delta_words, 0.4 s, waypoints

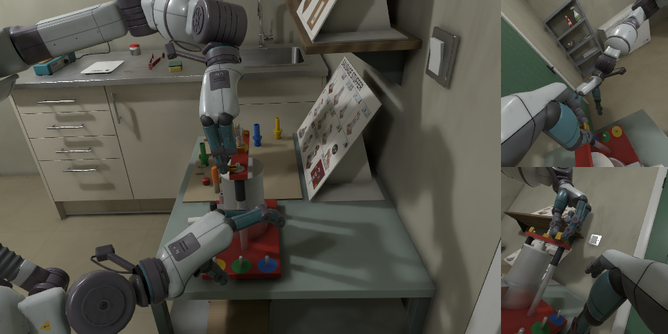R -33 445 481, 55 67 49, 64 -72 26, 119, tips 21 -14 152, 30 130 154, 6 130 154. L -69 330 594, 3 100 -4, -8 4 100, 3, tips 21 -41 153, 24 -74 155, 9 -56 79. Base. Camera 1419, -3 51 86, 100 6 0

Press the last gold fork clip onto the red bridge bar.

R right 0t500500500i500500500m500500500 L right 7 near 1 tipaway 0 close 3t502487496i502514496m500501500 B500500500
